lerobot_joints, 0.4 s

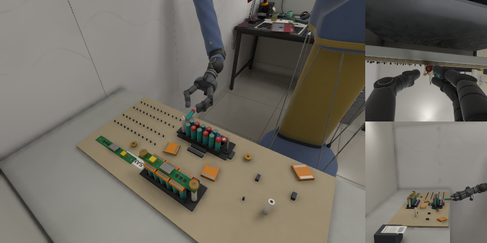R joints 77 89 -146 121 59 -19 -27, 568 -588 37, 96 -1 -26, 0 100 -1, 27, tips 0 -26 177, 15 24 178, -15 24 178. Torso joints 713. Base. Camera 1147 -312 529, -64 -37 -67, -46 88 -5
{"j1.pos": 76.7, "j2.pos": 89.1, "j3.pos": -146.3, "j4.pos": 120.7, "j5.pos": 59.1, "j6.pos": -18.6, "j7.pos": -27.0, "grip.pos": 18, "thumb_x.pos": 0.0, "thumb_y.pos": -25.6, "thumb_z.pos": 176.8, "index_x.pos": 15.2, "index_y.pos": 23.9, "index_z.pos": 177.5, "middle_x.pos": -15.2, "middle_y.pos": 24.2, "middle_z.pos": 177.8, "t1.pos": 712.9, "forward.pos": 0.0, "left.pos": 0.0, "turn_left.pos": 0.0}

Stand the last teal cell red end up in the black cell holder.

{"j1.pos": 65.2, "j2.pos": 79.4, "j3.pos": -144.7, "j4.pos": 115.3, "j5.pos": 80.7, "j6.pos": -17.6, "j7.pos": -19.1, "grip.pos": 18, "thumb_x.pos": 0.0, "thumb_y.pos": -25.4, "thumb_z.pos": 176.1, "index_x.pos": 15.2, "index_y.pos": 23.8, "index_z.pos": 177.4, "middle_x.pos": -15.2, "middle_y.pos": 24.4, "middle_z.pos": 177.8, "t1.pos": 712.9, "forward.pos": -0.1, "left.pos": 0.0, "turn_left.pos": 0.0}
